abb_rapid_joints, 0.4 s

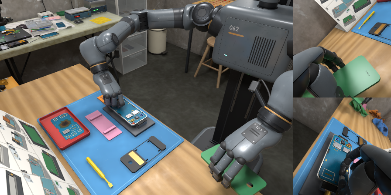R joints 37 76 -32 102 109 -70 -48, 551 -290 834, -1 -2 -100, 27 96 -2, 1, tips 17 33 108, 25 56 109, 6 44 64, -13 42 57. L joints 61 76 -50 105 -102 63 -155, 570 164 911, -1 1 -100, -94 34 1, 67, tips 17 -6 124, 27 -90 125, 6 -90 125, -16 -90 121. Torso joints 521. Camera 933 226 1355, -58 -54 -61, -67 74 -1
T_ROB_R: MoveAbsJ [37.1,76.2,-31.8,101.5,109.2,-70.4,-48.2], vmax, fine, tool0;
T_ROB_R: g_MoveTo 1.2;
T_ROB_R: Set_thumb [16.7,32.6,107.7];
T_ROB_R: Set_index [24.8,56.4,109.2];
T_ROB_R: Set_middle [5.6,44.1,63.9];
T_ROB_R: Set_ring [-13.5,42.0,56.7];
T_ROB_L: MoveAbsJ [61.0,76.0,-49.7,104.9,-102.3,62.9,-155.2], vmax, fine, tool0;
T_ROB_L: g_MoveTo 67.5;
T_ROB_L: Set_thumb [17.1,-6.1,123.6];
T_ROB_L: Set_index [27.5,-90.0,125.0];
T_ROB_L: Set_middle [5.6,-90.1,124.7];
T_ROB_L: Set_ring [-16.5,-89.9,120.7];
Set_torso [521.4];

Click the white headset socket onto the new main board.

T_ROB_R: MoveAbsJ [36.7,76.1,-31.9,101.3,109.1,-70.1,-48.7], vmax, fine, tool0;
T_ROB_R: g_MoveTo 0.0;
T_ROB_R: Set_thumb [18.4,42.2,103.5];
T_ROB_R: Set_index [23.8,47.3,103.9];
T_ROB_R: Set_middle [5.6,44.1,63.8];
T_ROB_R: Set_ring [-13.3,41.8,57.4];
T_ROB_L: MoveAbsJ [61.0,75.8,-49.8,104.7,-102.3,62.9,-155.3], vmax, fine, tool0;
T_ROB_L: g_MoveTo 52.0;
T_ROB_L: Set_thumb [17.4,-19.2,123.3];
T_ROB_L: Set_index [29.5,-83.0,125.0];
T_ROB_L: Set_middle [4.6,-86.1,124.7];
T_ROB_L: Set_ring [-18.5,-88.6,121.1];
